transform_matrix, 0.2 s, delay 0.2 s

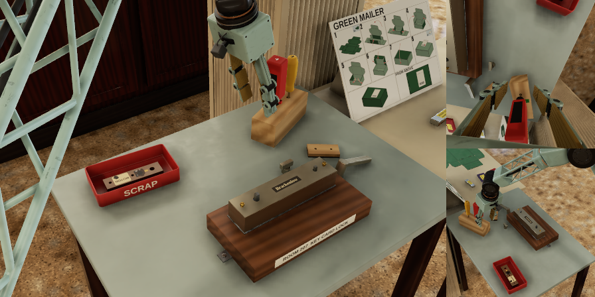R 836 621 141, 27 2 -96, -12 99 -1, 76. Base. Camera 241 -161 778, 42 66 -63, 84 -54 0
matrix: -0.955 -0.116 0.275 0.836 -0.116 0.993 0.018 0.621 -0.275 -0.014 -0.961 0.141; gripper: 0.076
base: 0.000 0.000 0.000

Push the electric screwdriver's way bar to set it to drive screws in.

matrix: -0.947 -0.120 0.297 0.836 -0.114 0.993 0.035 0.627 -0.299 -0.001 -0.954 0.136
